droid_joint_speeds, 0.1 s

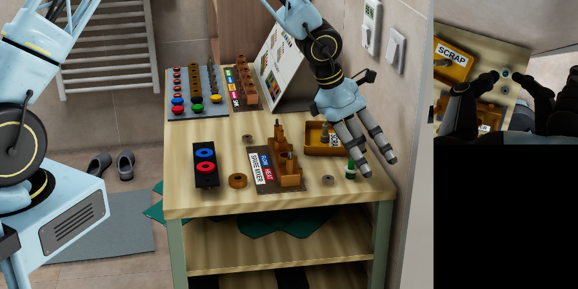R joints 12 39 -19 105 24 19 81, 716 -347 92, 27 -21 -94, -62 -79 0, 25, tips 0 -26 176, 30 125 157, 0 23 178, -30 125 157. Torso joints 485. Camera -374 -780 724, 70 53 -47, 58 -82 -6

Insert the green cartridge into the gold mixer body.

[0.08, 0.12, 0.11, 0.02, 0.06, -0.17, -0.06, 0.88, 0.000, -0.040, 0.010, 0.000, 0.030, -0.030, 0.000, 0.070, 0.020, 0.000, 0.030, -0.020, 0.000]
